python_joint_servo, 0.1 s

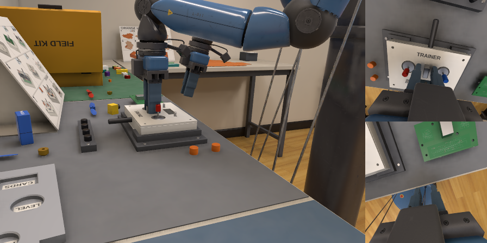R joints 0 -32 128 0 -81 0, 293 -216 58, 25 0 -97, 0 -100 0, 25. L joints -35 12 89 0 -101 42, 434 -34 61, 0 0 -100, 11 -99 0, 25. Torso joints 765. Base. Camera 543 634 238, -26 -92 -30, -96 26 3
right.servo_j([0.001, -0.561, 2.230, -0.001, -1.421, -0.004])
right.gripper.move(0.025)
left.servo_j([-0.616, 0.217, 1.545, -0.002, -1.763, 0.731])
left.gripper.move(0.025)
torso.move(0.765)
base.move(0.000, 0.000, 0.000)

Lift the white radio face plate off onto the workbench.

left.servo_j([-0.616, 0.218, 1.543, -0.002, -1.762, 0.730])
left.gripper.move(0.000)
